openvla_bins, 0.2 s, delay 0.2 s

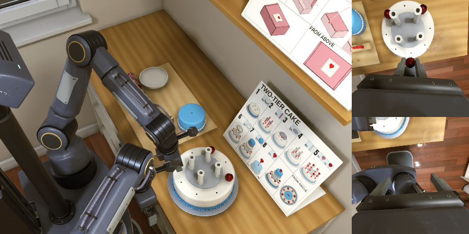R -91 238 969, 1 62 78, 47 69 -55, 110. L 6 159 1179, 23 57 79, 23 76 -61, 26. Base. Camera 1238, -1 -62 -78

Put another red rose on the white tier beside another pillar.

128 128 128 128 128 128 255 144 150 137 129 124 124 55 128 128 128
